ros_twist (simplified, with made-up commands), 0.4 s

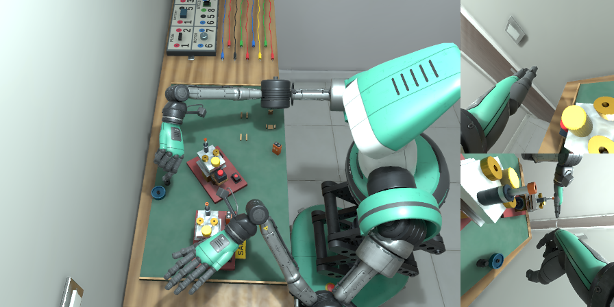R 707 27 150, 54 38 -75, -46 88 11, 36, tips 15 12 124, 15 81 125, 6 43 74, -10 40 66, -22 39 59. L 585 316 124, 36 31 -88, -67 -57 -47, 29, tips 55 -104 74, 26 -143 97, 4 -153 102, -18 -145 97, -40 -122 85. Base. Camera 485 662 1157, 2 -57 -82, -100 -3 0

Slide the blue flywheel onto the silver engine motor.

right_twist: {linear: {x: 0.047, y: 0.013, z: -0.190}, angular: {x: 0.00, y: -0.43, z: 0.04}}
right_gripper: {position: 0.037}
right_thumb: {thumb_x: -0.001, thumb_y: -0.002, thumb_z: 0.000}
right_index: {index_x: 0.000, index_y: 0.000, index_z: 0.000}
right_middle: {middle_x: 0.000, middle_y: 0.000, middle_z: 0.000}
right_ring: {ring_x: 0.000, ring_y: 0.000, ring_z: 0.000}
right_little: {little_x: 0.000, little_y: 0.000, little_z: 0.000}
left_twist: {linear: {x: 0.000, y: 0.000, z: 0.000}, angular: {x: 0.00, y: 0.00, z: 0.00}}
left_gripper: {position: 0.029}
left_thumb: {thumb_x: 0.000, thumb_y: 0.000, thumb_z: 0.000}
left_index: {index_x: 0.000, index_y: 0.000, index_z: 0.000}
left_middle: {middle_x: 0.000, middle_y: 0.000, middle_z: 0.000}
left_ring: {ring_x: 0.000, ring_y: 0.000, ring_z: 0.000}
left_little: {little_x: 0.000, little_y: 0.000, little_z: 0.000}
cmd_vel: {linear: {x: 0.000, y: 0.000}, angular: {z: 0.000}}
